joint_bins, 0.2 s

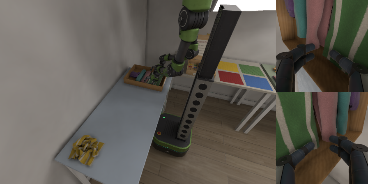R joints 25 -15 83 3 -62 -26, 412 -323 845, 72 0 -69, 69 1 72, 32, tips 0 -25 145, 12 24 147, -12 24 147. L joints -54 5 63 -6 -64 57, 410 -79 845, 73 1 -69, -69 0 -73, 32, tips 0 25 146, 12 -23 147, -12 -24 146. Torso joints 844. Base. Camera 66 1084 1760, 27 -70 -66, -93 -36 0

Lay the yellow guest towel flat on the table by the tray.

126 130 125 131 135 128 64 128 128 128 128 128 128 128 128 128 129 131 123 122 133 130 64 128 128 128 128 128 128 128 128 128 128 128 128 128
